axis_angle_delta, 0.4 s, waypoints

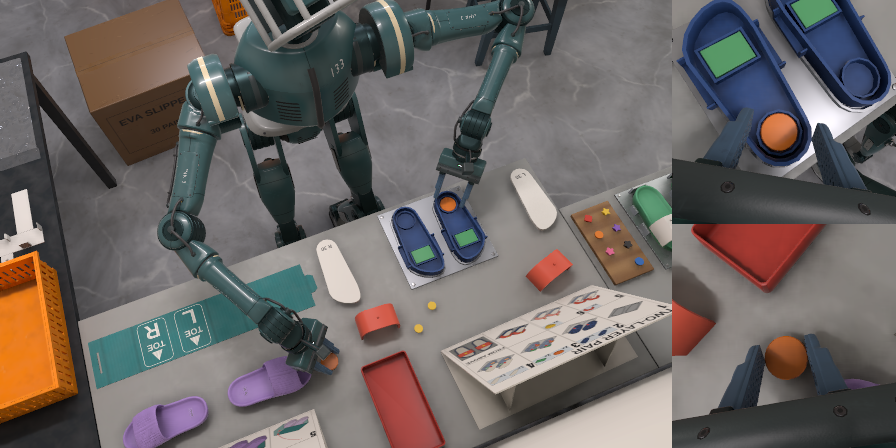R 642 -174 36, 34 40 -85, 77 -64 1, 41. L 372 264 63, 37 -37 -85, -70 -71 1, 59. Base. Camera 929 -213 1364, -42 12 -90, 36 93 -4

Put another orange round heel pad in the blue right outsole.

right position: -3.1 3.4 6.4; rotation: -0.02 -0.09 -1.00 0.8; gripper: 3.7
left position: 2.7 5.3 3.4; rotation: 0.05 0.07 1.00 11.4; gripper: 8.5
base: 0.0 0.0 0.0
